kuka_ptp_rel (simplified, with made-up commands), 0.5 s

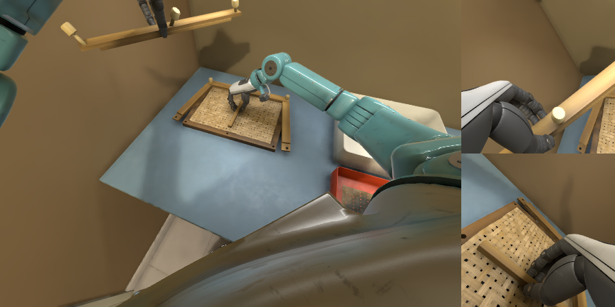R joints 52 44 -41 79 70 -59 -23, 594 -283 37, 3 1 -100, 77 63 3, 9, tips 16 33 125, 24 56 125, 7 58 126. L joints 106 -12 -63 55 44 -97 65, 597 -80 349, 6 -5 -100, -99 -13 -6, 24, tips 15 -27 124, 24 -65 125, 7 -65 125. Torso joints 292. Base. Head -26 57. Camera 137 -30 513, 49 -23 -84, -44 -90 0

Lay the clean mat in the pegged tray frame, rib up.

R: PTP_REL {A1 -0.15, A2 0.15, A3 -0.47, A4 0.91, A5 -1.88, A6 0.56, A7 0.75}
R: GRIP(0.0)
L: PTP_REL {A1 0.00, A2 0.02, A3 0.00, A4 0.05, A5 0.00, A6 -0.02, A7 0.02}
L: GRIP(9.1)
L: SET_thumb({thumb_x 1.6, thumb_y -1.0, thumb_z 0.0})
